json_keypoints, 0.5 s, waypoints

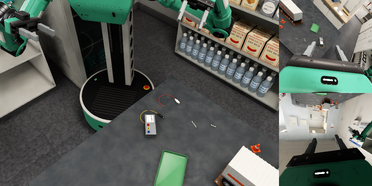R 534 -52 321, 30 95 -9, -92 27 -29, 64. L 380 435 340, 84 -19 -52, -2 -95 32, 69. Camera 1131 416 779, -65 -14 -74, -21 98 0
{"right": {"points": [498.0, -165.7, 331.5, 573.0, -63.0, 332.8, 496.0, -40.7, 308.4]}, "left": {"points": [279.4, 457.8, 401.6, 378.9, 393.3, 353.7, 380.5, 477.2, 325.6]}}

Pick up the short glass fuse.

{"right": {"points": [532.9, -156.3, 311.2, 551.2, -40.0, 278.7, 513.6, -49.8, 254.5]}, "left": {"points": [367.9, 462.2, 302.4, 463.3, 468.2, 226.3, 440.8, 506.2, 214.8]}}
